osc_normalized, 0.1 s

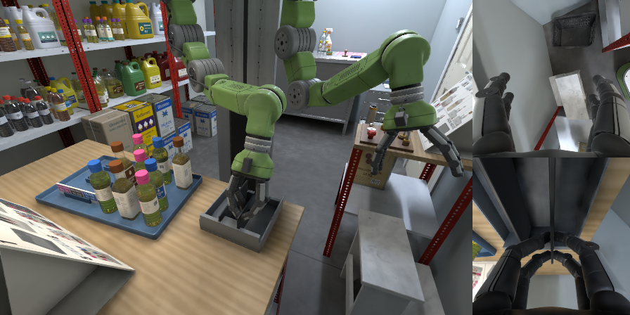R 537 117 72, 41 -10 -91, 24 97 0, 0, tips 18 -5 146, 18 8 146, -18 8 146, -18 -6 146. L 421 485 172, 33 27 -91, -45 -80 -40, 126, tips 18 74 147, 18 -74 147, -18 -74 147, -18 74 147. Base. Camera 942 193 472, -83 -19 -52, -22 98 -1

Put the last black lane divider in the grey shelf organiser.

[-0.001, 0.002, -0.015, 0.000, 0.000, 0.000, 1.00, 0.000, 0.000, 0.000, 0.000, 0.000, 0.000, 0.000, 0.000, 0.000, 0.000, 0.000, 0.000, 0.000, 0.000, 0.000, 0.000, 0.000, 0.000, -1.00, 0.000, 0.000, 0.000, 0.000, 0.000, 0.000, 0.000, 0.000, 0.000, 0.000, 0.000, 0.000, 0.000, 0.000, 0.000]
